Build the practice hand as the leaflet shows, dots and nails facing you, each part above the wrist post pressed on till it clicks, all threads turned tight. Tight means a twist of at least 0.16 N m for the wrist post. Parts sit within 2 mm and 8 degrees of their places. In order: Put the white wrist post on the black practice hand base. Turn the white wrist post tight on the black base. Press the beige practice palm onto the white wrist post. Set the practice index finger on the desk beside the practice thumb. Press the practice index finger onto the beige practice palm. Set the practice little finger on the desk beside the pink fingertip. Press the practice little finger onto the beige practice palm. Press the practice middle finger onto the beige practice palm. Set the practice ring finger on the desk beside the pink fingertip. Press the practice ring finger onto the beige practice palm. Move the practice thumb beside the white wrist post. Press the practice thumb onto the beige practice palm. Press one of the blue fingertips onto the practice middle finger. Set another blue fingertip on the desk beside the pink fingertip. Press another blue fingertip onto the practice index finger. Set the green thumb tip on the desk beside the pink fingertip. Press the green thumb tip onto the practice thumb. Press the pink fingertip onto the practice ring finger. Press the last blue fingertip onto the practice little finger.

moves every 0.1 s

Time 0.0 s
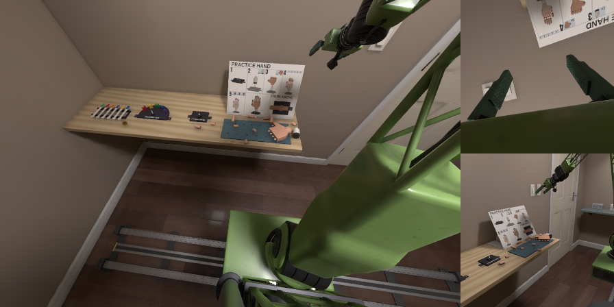C555 R600572426509565576402494517104e564464289

hold
B500497503
B500488510
B500476520
B500464530
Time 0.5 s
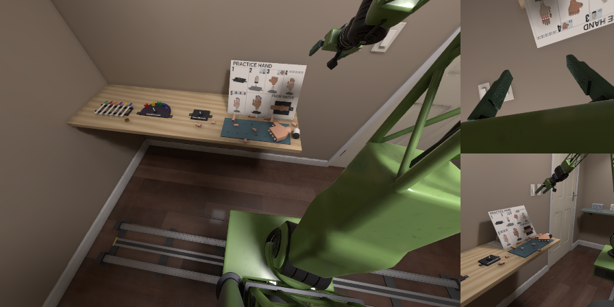C555 R600572426509565576402494517104e563464289

B499454539
B497447545
B494442549
B492439552
B491439552
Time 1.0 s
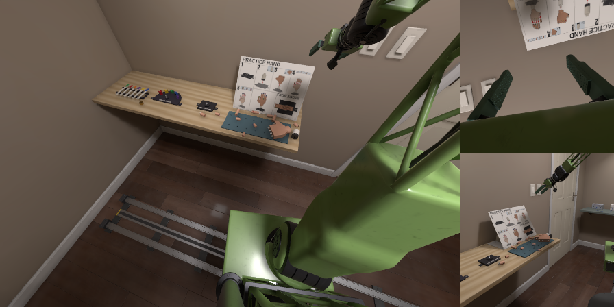C555 R600572426509565576402494517104e562464290

B488442550
B486448546
B487455541
B489464533
B491474524
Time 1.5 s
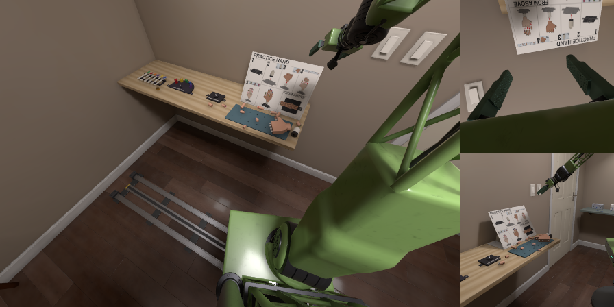C555 R600573426509565576402494517104e563464290

B494485513
hold
hold
hold
hold
hold
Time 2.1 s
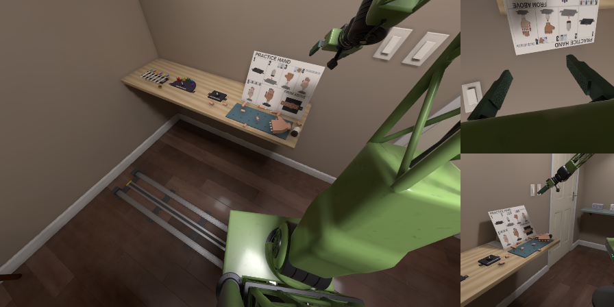C555 R600573426509565576402494517104e564464289

R500497499500498498500
R500494498500496495500
R499491495500494493500
R499489493500493490500
R498487489500491488500
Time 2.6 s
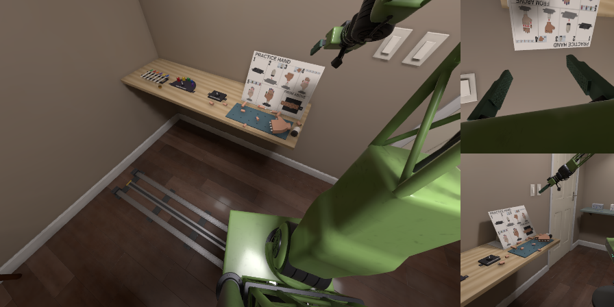C555 R600569424509564577400505508104e563463285

R497488486499489486460
R497491483498488485460
R497495481498488486460
R497500480497489486460
R498505480496489486464
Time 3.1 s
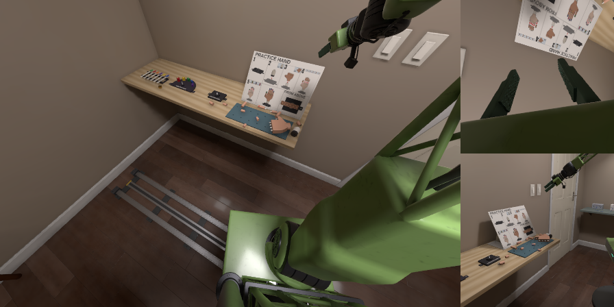C555 R598565414510564576406531486065e560461275

R497508482495488486500
R499512483494488487500
R500516486494488487500
R500518488494488487500
R501520491494488488500
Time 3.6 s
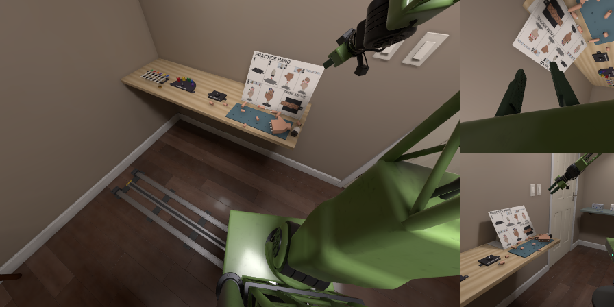C555 R598572406510569572422551462044e559461272

R502521493493488488500
R502521495493487488500
R502521496493487489500
R503521498493487489500
R503521499493486490500
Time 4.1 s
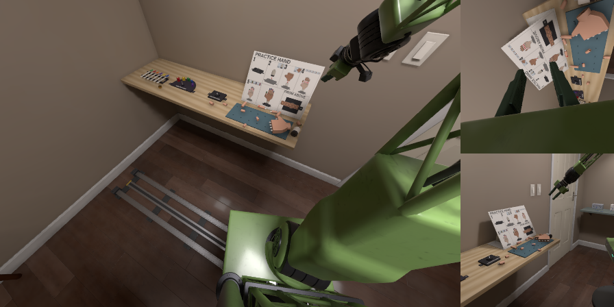C555 R599583403509575565447559439044e562462278

R502522500493485492500
R503522500493484494500
R502521501493484495500
R502520502493484496500
R501515501495487498500
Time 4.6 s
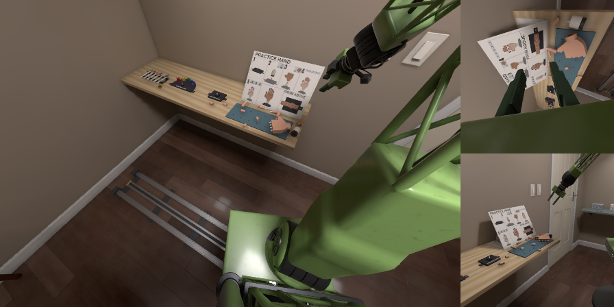C555 R600594404500583556475555420044e567464289

R501507500497494499500
hold
R500499500500500500500
hold
R500500500
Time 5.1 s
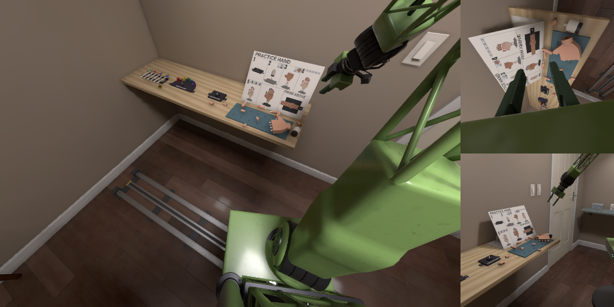C555 R600596404498584554480553417044e568465291

hold
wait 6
R500498500
R500491500e500491500
R500483500e500482501
R500478500e500478500
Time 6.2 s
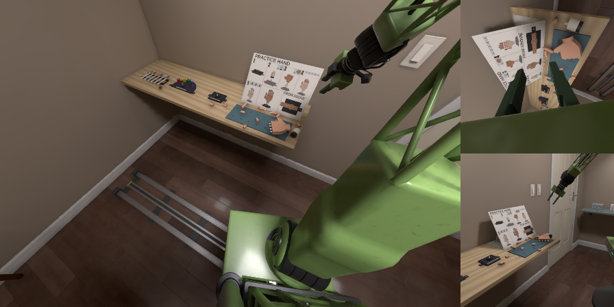C555 R600596404498584554480553418044e568465291

R500478500e499479499
R500480500e500480500
R500487500e501484502
hold
hold
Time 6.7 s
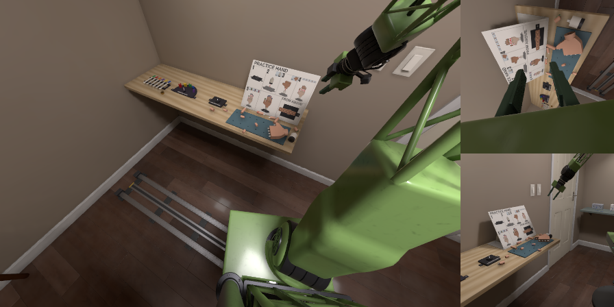C555 R600596404498584554480553417044e568465291

hold
hold
hold
R500493498500498499500
R499488495501495499500
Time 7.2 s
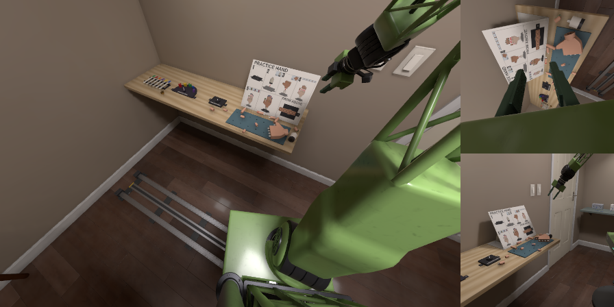C555 R600594403497584554483553417044e568464290

R496487486500491498500
R495492479498489498500
R494507477494487499500
R495525480491485501500
R497536488489485502500
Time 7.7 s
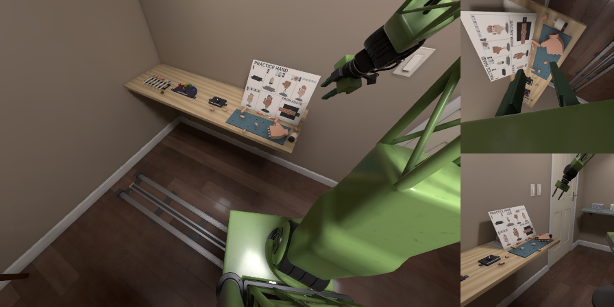C555 R597598393486588545503546411044e568464286

R498537493489485503500
R500537499490484504500
R502537503490484504500
R502537506490484504500
R503536508491484504500
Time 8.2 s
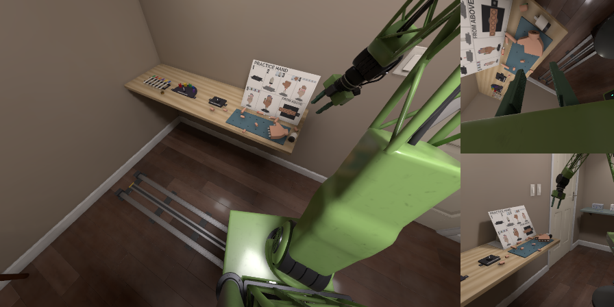C555 R598618394470593521528530409044e581472310

R504535511492484504500
R504534512493484504500
R505534514493483505500
R506533515494483505500
R506533517494483505500
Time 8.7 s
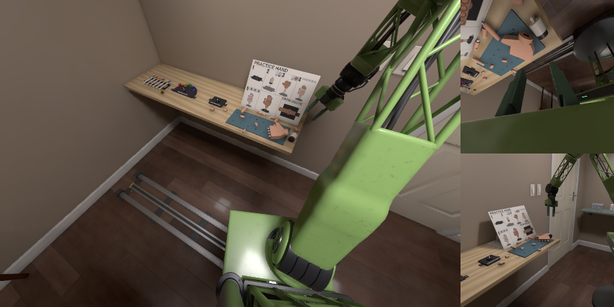C555 R601637401459591497554522419044e594486336

R505533517494483505500
R506533518495483505500
R505533516495484505500
R502532513495484505500
R500530510495485505500
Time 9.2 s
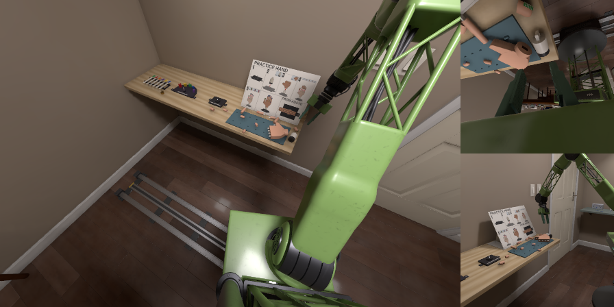C555 R603653409455586477573521435044e602506361

R498523505495489504500
R498516500496493503500
R498508499498496501500
hold
hold
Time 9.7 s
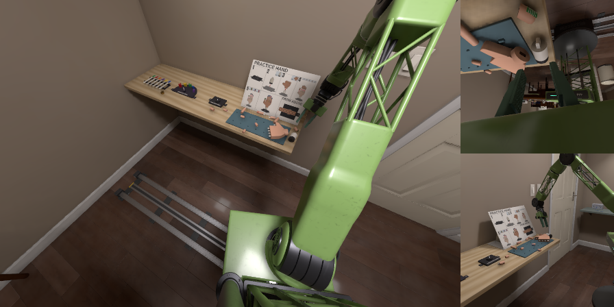C555 R602661410455583466580520444044e604515370

hold
R496509495
R493518490500501501500
R492522490
R493522491
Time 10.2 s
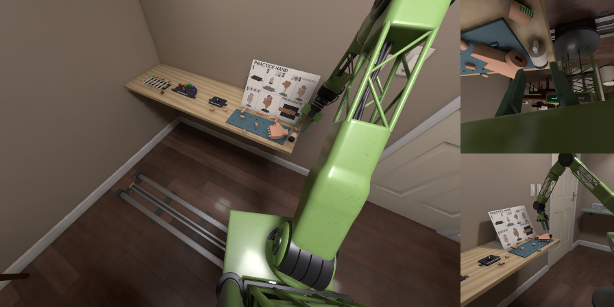C555 R599668406454582466579521443044e604517372

R492523493
R493523494
R494520495
R495516496
R497510498
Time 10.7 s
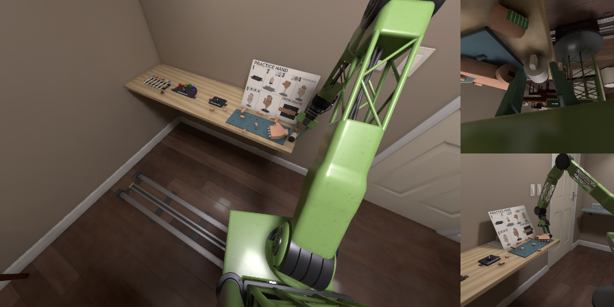C555 R596679404454582466579521443044e605523377

R498504499
hold
R500501500
R500500500500501500460
R500500500500501500460
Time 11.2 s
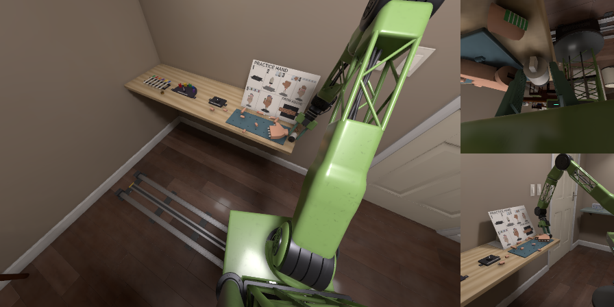C555 R596679403454582467579521442040e605524378

R500500500500500500460
R500500500500500500463
hold
hold
hold
hold
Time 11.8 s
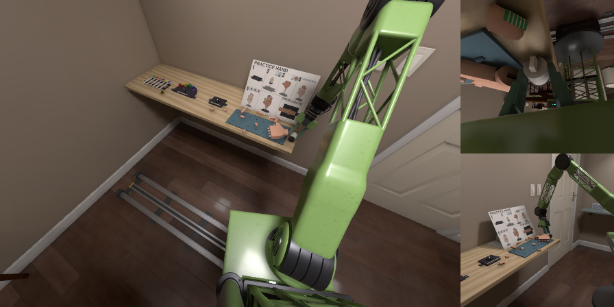C555 R596679403454582467579521442036e605524378

R500493500
R500484500501499500500
R498474500504497500500
R494468500507495501500
R483462502510492502500
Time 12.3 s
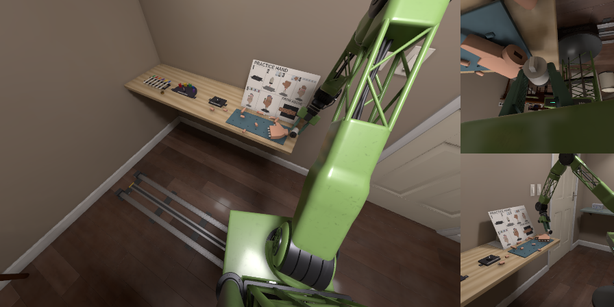C555 R594667404455584471582526449036e602515371

R472460505513490503500
R464464510514489503500
R459471514515489504500
R456477518515489504500
R455479521515489503500
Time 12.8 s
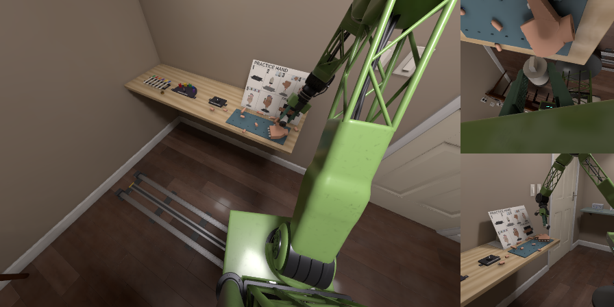C555 R573650411455588485588541476036e585500360

R455483524515489503500
R455486526515490504500
R455488527515490504500
R455490529515489503500
R456492530515489503500
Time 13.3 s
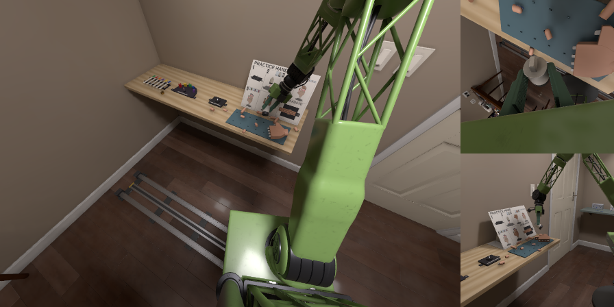C555 R550644424452588498588548504036e570495358

R457493531516489504500
R457495532516489504500
R457497533515490504500
R458497534515490503500
R459498535516489503500
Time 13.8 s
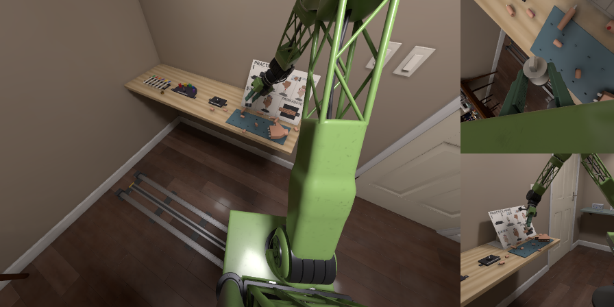C555 R525641443446583513580546539036e558498362

R458500536516489504500
R459502536515489504500
R460502537515490503500
R461503537515490503500
R462506538516489504500
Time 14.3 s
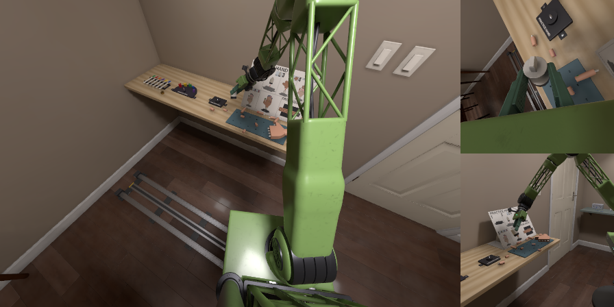C555 R505641460438576522568537563036e547506372

R463507539516489504500
R463509540515490504500
R464511539515490504500
R466516539516489503500
R468519539516489503500
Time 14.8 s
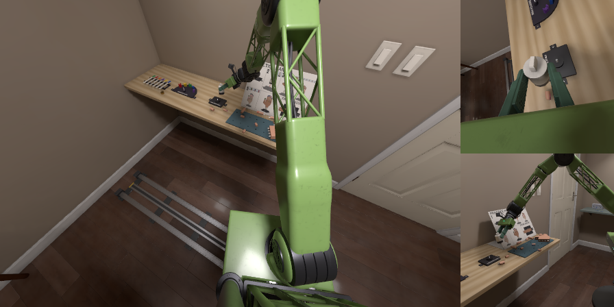C555 R483648483428563528548517586036e538521386

R472524536515490504500
R478527530513491504500
R486527520511493503500
R493522511508495502500
R499513505
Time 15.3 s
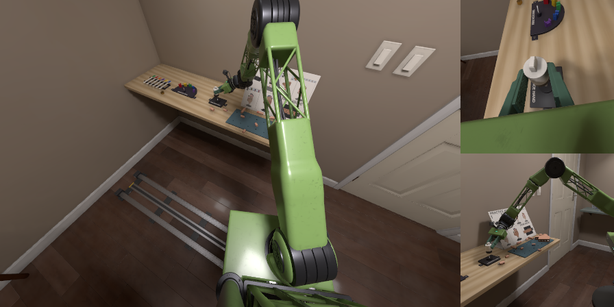C555 R474660495421554529535501594036e534540399

hold
R500500500501500500500
hold
hold
hold
R502502500
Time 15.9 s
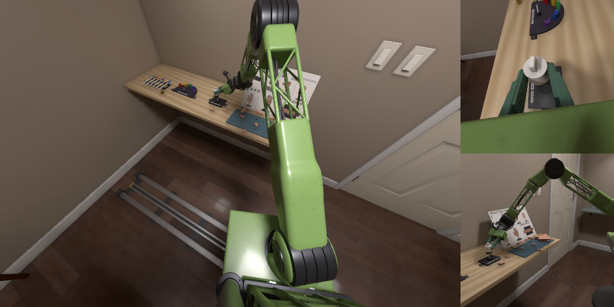C555 R474661495421554529535500594036e534541400

R503504501
R503505501
R502505500500501500500
R501505500
R500506500
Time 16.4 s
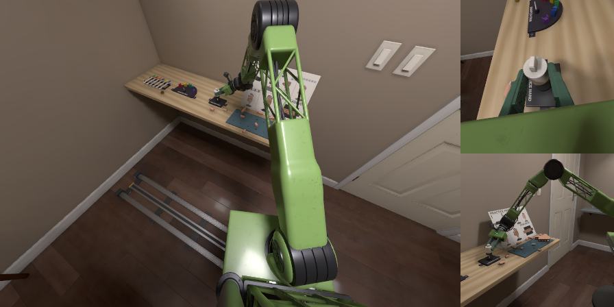C555 R475663495421554530536500593036e535542401

R500506500
R501506500
R501506500
R500506500
R500505500
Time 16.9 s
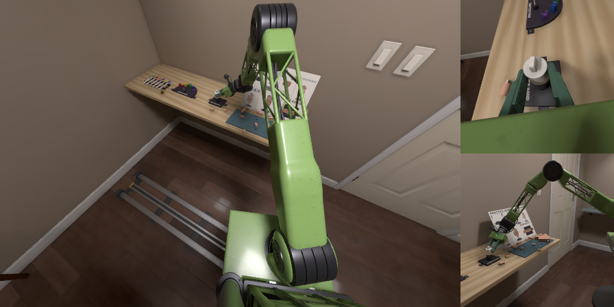C555 R475666495421554530536500593036e535544402

R500505500
R500505500
R500504500
R500504500
R500505500
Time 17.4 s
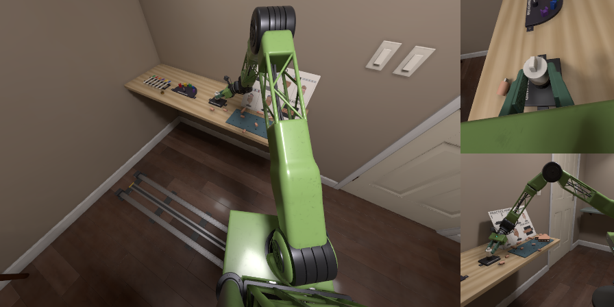C555 R475669496421554530536500593036e534546403

R500500500
hold
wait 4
R500500500500500500513
R499500501
hold
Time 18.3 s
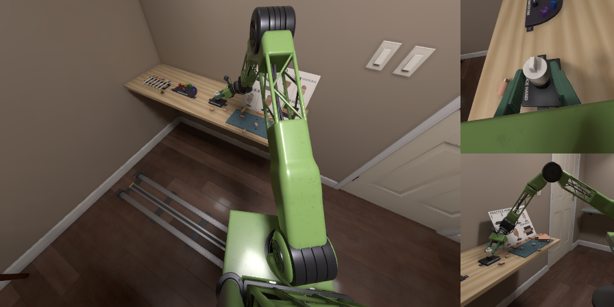C555 R475669496421554530536501593049e534546403

R500500500
hold
R503497499
R506493497
R511487496500499499500
